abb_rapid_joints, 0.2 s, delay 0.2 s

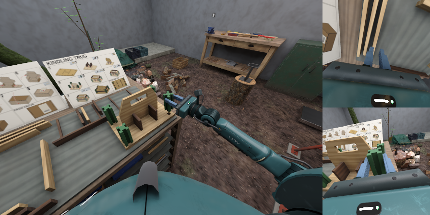R joints 22 41 -36 111 -130 14 -8, 539 -95 149, 73 68 -4, 68 -73 8, 37. L joints 68 74 -57 48 -102 94 -78, 402 681 112, 0 -1 -100, -76 -65 0, 17. Torso joints 416. Base. Head -6 43. Camera 112 -8 489, 73 -7 -68, -10 -100 0
T_ROB_R: MoveAbsJ [21.8,40.8,-36.2,111.1,-130.1,13.9,-8.0], vmax, fine, tool0;
T_ROB_R: g_MoveTo 37.2;
T_ROB_L: MoveAbsJ [67.6,74.0,-57.1,47.6,-101.6,94.2,-78.1], vmax, fine, tool0;
T_ROB_L: g_MoveTo 16.7;
Set_torso [416.0];
Set_base [0.0,0.0,0.0];
Set_head [-5.5,43.0];

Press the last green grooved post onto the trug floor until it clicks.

T_ROB_R: MoveAbsJ [12.7,31.9,-27.4,112.3,-138.9,16.1,-5.3], vmax, fine, tool0;
T_ROB_R: g_MoveTo 27.5;
Set_base [0.0,-0.1,0.0];
